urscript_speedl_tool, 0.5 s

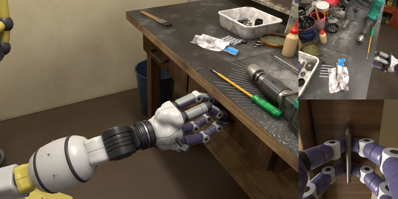R 213 579 758, 91 0 41, 0 100 -1, 0, tips 30 -6 232, 29 4 232, -29 9 233, -29 -12 233. L 183 119 1090, 52 54 -66, -74 -10 -66, 202, tips 29 117 235, 29 -117 234, -29 -117 234, -29 117 234. Camera 619, -1 57 82, 100 1 0

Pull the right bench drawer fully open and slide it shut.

speedl(in_tool([0.000, -0.001, -0.052, 0.00, 0.00, 0.00]), a=5) # right
rq_move(212) # right
set_thumb([0.000, -0.049, 0.005]) # right
set_index([0.000, 0.052, 0.005]) # right
set_middle([0.000, 0.036, 0.002]) # right
set_ring([0.000, -0.032, 0.002]) # right
speedl(in_tool([0.001, 0.001, 0.001, 0.00, 0.00, 0.00]), a=5) # left
rq_move(0) # left
set_thumb([0.000, 0.000, 0.000]) # left
set_index([0.000, 0.000, 0.000]) # left
set_middle([0.000, 0.000, 0.000]) # left
set_ring([0.000, 0.000, 0.000]) # left
